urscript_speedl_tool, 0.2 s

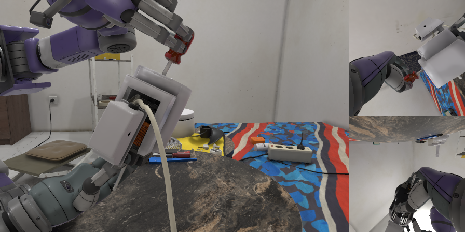R -60 136 342, 72 -70 2, 22 26 94, 75, tips 23 4 124, 21 95 125, 4 95 125, -13 93 122. L 1 -25 365, 80 45 40, -39 -11 91, 19, tips 14 -30 124, 23 -64 125, 6 -64 124, -10 -43 55. Camera 375, 0 23 97, 100 -2 0

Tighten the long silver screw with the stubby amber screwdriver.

speedl(in_tool([0.000, 0.000, 0.000, 0.00, 0.00, 0.00]), a=5) # right
rq_move(94) # right
set_thumb([0.000, 0.000, 0.000]) # right
set_index([0.000, 0.000, 0.000]) # right
set_middle([0.000, 0.000, 0.000]) # right
set_ring([0.000, 0.000, 0.000]) # right
speedl(in_tool([-0.019, 0.003, 0.001, 0.00, 0.00, 0.00]), a=5) # left
rq_move(244) # left
set_thumb([0.000, 0.000, 0.000]) # left
set_index([0.000, 0.000, 0.000]) # left
set_middle([0.000, 0.000, 0.000]) # left
set_ring([0.000, 0.000, 0.000]) # left
